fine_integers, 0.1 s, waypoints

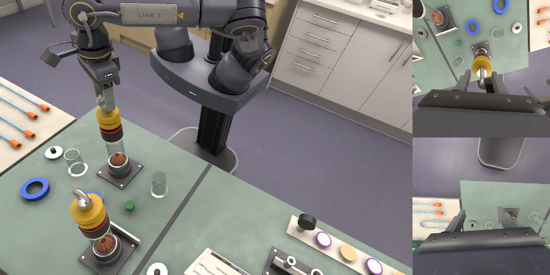R 443 -130 242, 0 0 -100, -29 96 0, 74. L 558 71 318, 0 0 -100, -22 -98 0, 49. Camera 824 531 762, -58 -34 -74, -61 78 12
44261,-12954,24228,4588,-31030,-19,7395,55773,7102,31844,-31227,3418,-6,4854

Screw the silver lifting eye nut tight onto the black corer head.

44270,-12950,24224,4421,-31138,29,7395,55765,7009,31834,-31246,3353,7,5549
